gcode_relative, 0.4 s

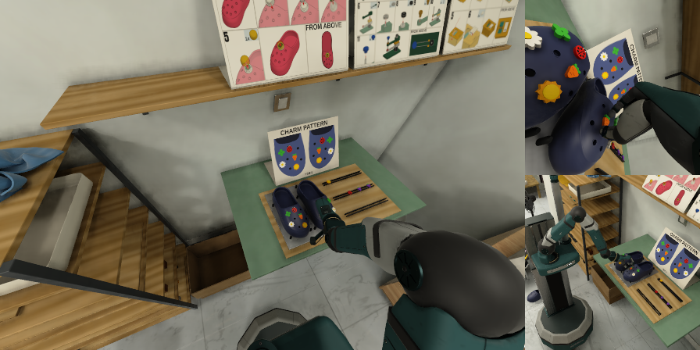R 347 509 932, 47 25 -85, 10 94 33, 11, tips 15 28 124, 15 64 125, 6 43 73. Base. Head 70 50. Camera -33 246 1618, 22 60 -77, 94 -34 0

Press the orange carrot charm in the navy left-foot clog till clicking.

G91 G1 X0.0 Y0.0 Z0.0 A0.0 B0.0 C0.0 S8.7
